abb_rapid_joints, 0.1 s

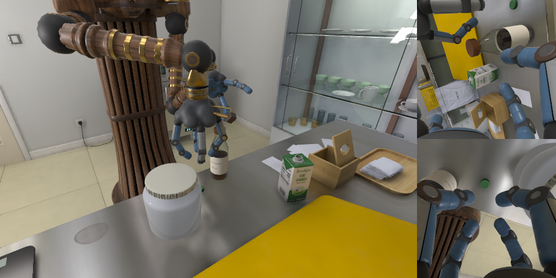R joints 18 88 -97 65 -88 83 -21, 834 -73 151, -1 0 -100, -39 -92 0, 50, tips 0 -38 178, 33 0 177, 0 32 177, -34 0 177. L joints -49 18 43 129 6 -90 26, 720 74 218, 75 -32 -58, -65 -50 -58, 162, tips 0 42 178, 139 0 161, 0 -139 161, -45 0 179. Torso joints 379. Camera 1351 -370 508, -75 48 -46, 54 84 -1
T_ROB_R: MoveAbsJ [18.1,88.3,-97.3,64.6,-88.4,82.8,-20.5], vmax, fine, tool0;
T_ROB_R: g_MoveTo 50.3;
T_ROB_R: Set_thumb [0.0,-38.0,177.5];
T_ROB_R: Set_index [32.6,-0.1,177.3];
T_ROB_R: Set_middle [-0.1,31.9,177.4];
T_ROB_R: Set_ring [-33.6,0.4,177.1];
T_ROB_L: MoveAbsJ [-48.8,17.5,43.3,129.1,5.9,-89.6,26.1], vmax, fine, tool0;
T_ROB_L: g_MoveTo 162.0;
T_ROB_L: Set_thumb [0.0,42.5,177.5];
T_ROB_L: Set_index [139.1,0.0,161.1];
T_ROB_L: Set_middle [-0.3,-139.1,161.0];
T_ROB_L: Set_ring [-45.2,0.0,178.9];
Set_torso [379.2];

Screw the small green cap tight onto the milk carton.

T_ROB_R: MoveAbsJ [18.4,86.6,-98.2,65.2,-89.7,80.6,-27.5], vmax, fine, tool0;
T_ROB_R: g_MoveTo 40.8;
T_ROB_R: Set_thumb [0.0,-31.0,176.5];
T_ROB_R: Set_index [25.6,-0.1,175.3];
T_ROB_R: Set_middle [-0.1,24.9,175.4];
T_ROB_R: Set_ring [-27.6,0.4,175.1];
T_ROB_L: MoveAbsJ [-42.3,17.2,46.4,126.1,15.6,-84.5,19.4], vmax, fine, tool0;
T_ROB_L: g_MoveTo 162.3;
T_ROB_L: Set_index [138.6,0.3,161.3];
T_ROB_L: Set_middle [-0.3,-139.0,161.1];
T_ROB_L: Set_ring [-45.3,0.0,178.9];
